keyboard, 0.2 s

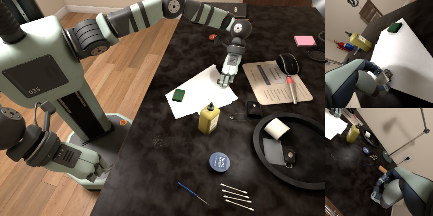R -189 418 149, 0 100 0, 97 0 -24, 0, tips 15 31 91, 16 44 92, 5 38 52, -9 36 47. L 203 590 565, 0 100 -1, 37 1 93, 31, tips 13 -18 104, 19 -61 105, 5 -61 105, -9 -34 53. Camera 603, -7 80 60, 100 9 0

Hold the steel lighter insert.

L> r7 x15 thumb 0 -1 0 index 1 1 0 middle 0 1 0 ring 0 0 -1
